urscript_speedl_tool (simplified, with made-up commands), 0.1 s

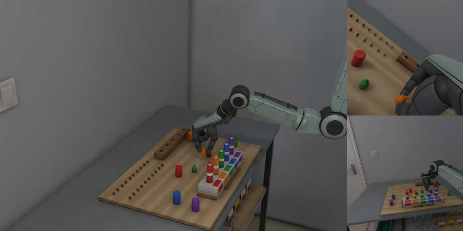R 121 825 1606, 0 100 0, -91 0 42, 4, tips 19 38 148, 21 70 150, 8 52 81, -14 49 72. Base. Camera 899, 0 39 92, 100 0 0

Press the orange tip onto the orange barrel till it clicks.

speedl(in_tool([0.107, -0.084, -0.145, 0.00, 0.00, 0.00]), a=5)
rq_move(255)
set_thumb([0.000, 0.000, 0.000])
set_index([0.000, 0.000, 0.000])
set_middle([0.000, 0.000, -0.014])
set_ring([0.000, 0.004, -0.014])
set_base([0.000, 0.000, 0.00])
